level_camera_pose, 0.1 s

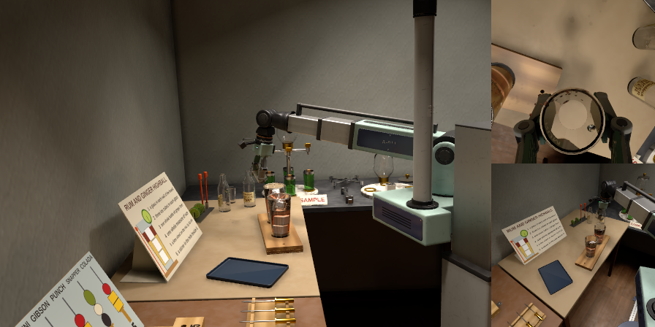R 25 427 1909, -21 97 8, -44 -17 88, 44. Base. Camera 614, -1 20 98, 100 6 0
R506607727479597508456483588044 B500500500

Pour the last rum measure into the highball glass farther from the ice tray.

R500613734464593501469487594032
